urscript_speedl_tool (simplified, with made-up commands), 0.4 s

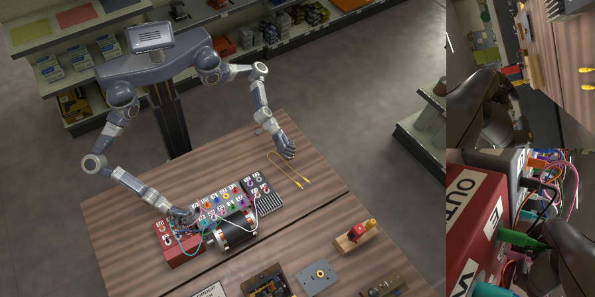R -241 1511 522, 29 50 -82, 95 -6 30, 0, tips 14 35 106, 18 56 109, 6 45 63, -10 43 56, -22 42 51. L 269 1385 859, 84 53 -11, 13 0 99, 14, tips 17 -26 106, 17 -68 108, 6 -43 74, -10 -41 65, -21 -39 60. Base. Camera 1587, -5 84 54, 100 5 0

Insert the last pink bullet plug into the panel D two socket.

right: speedl(in_tool([-0.040, 0.000, -0.020, 0.07, -0.01, -0.11]), a=5)
right: rq_move(225)
right: set_thumb([-0.004, -0.061, 0.033])
right: set_index([-0.014, 0.067, 0.027])
right: set_middle([0.000, -0.001, 0.027])
right: set_ring([0.000, -0.004, 0.013])
right: set_little([0.002, -0.005, 0.015])
left: speedl(in_tool([0.000, -0.001, 0.000, 0.00, 0.00, 0.00]), a=5)
left: rq_move(216)
left: set_thumb([0.000, 0.000, 0.000])
left: set_index([0.000, 0.000, 0.000])
left: set_middle([0.000, 0.000, 0.000])
left: set_ring([0.000, 0.000, 0.000])
left: set_little([0.000, 0.000, 0.000])
set_base([0.000, 0.000, 0.000])
